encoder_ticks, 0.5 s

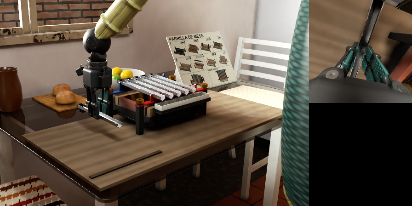R joints 123 -3 18 84 -22 -41 36, 839 -30 111, 3 -1 -100, -12 -99 0, 22. Torso joints 626. Base. Camera -76 756 515, 62 -73 -30, -76 -65 2
3449,2010,2254,3007,1800,1587,2463,22,626,0,0,2048

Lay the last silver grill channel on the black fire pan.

3547,2076,2243,3067,1804,1540,2415,0,626,0,0,2048
